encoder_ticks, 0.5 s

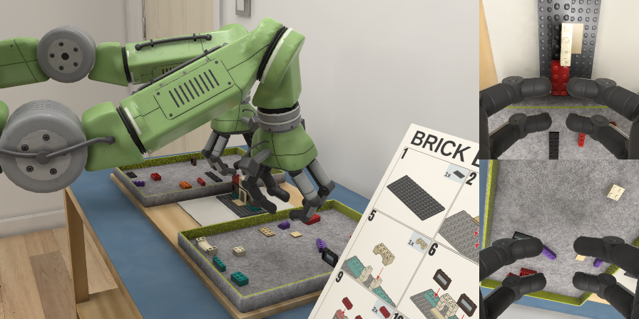R joints 9 -23 83 55 56 -131 -74, 524 -230 101, 22 10 -97, -43 90 0, 24, tips 18 -20 130, 18 20 130, -18 20 131, -18 -20 131. L joints -16 10 76 11 42 -121 58, 569 53 65, 0 -1 -100, -100 0 0, 12, tips 18 14 131, 18 -14 131, -18 -14 131, -18 14 131. Torso joints 665. Base. Camera 113 -865 425, 43 85 -31, 89 -45 1
2146,1791,2994,2679,2681,560,1211,24,18,-20,130,18,20,130,-18,20,131,-18,-20,131,1864,2165,2916,2176,2525,675,2703,12,18,14,131,18,-14,131,-18,-14,131,-18,14,131,665,0,0,2048

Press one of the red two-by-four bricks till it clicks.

2146,1791,2994,2679,2681,560,1211,24,18,-20,130,18,20,130,-18,19,130,-18,-20,130,1860,2162,2912,2182,2514,681,2697,0,18,7,131,18,-5,131,-18,-5,131,-18,5,131,665,0,0,2048
